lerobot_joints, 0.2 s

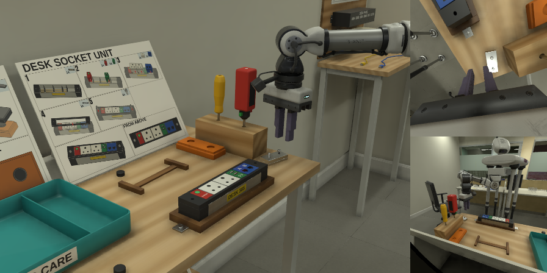R joints 53 105 -87 111 -75 87 -41, 698 33 888, 0 0 -100, 99 16 0, 22. Torso joints 543. Base. Camera -115 748 1281, 80 -48 -35, -51 -86 1
{"j1.pos": 52.7, "j2.pos": 105.0, "j3.pos": -87.0, "j4.pos": 110.7, "j5.pos": -74.9, "j6.pos": 87.2, "j7.pos": -41.0, "grip.pos": 20, "t1.pos": 543.3, "forward.pos": 0.0, "left.pos": 0.0, "turn_left.pos": 0.0}

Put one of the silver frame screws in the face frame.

{"j1.pos": 52.0, "j2.pos": 103.4, "j3.pos": -89.6, "j4.pos": 104.4, "j5.pos": -77.3, "j6.pos": 86.7, "j7.pos": -44.9, "grip.pos": 20, "t1.pos": 543.2, "forward.pos": 0.0, "left.pos": 0.0, "turn_left.pos": 0.0}
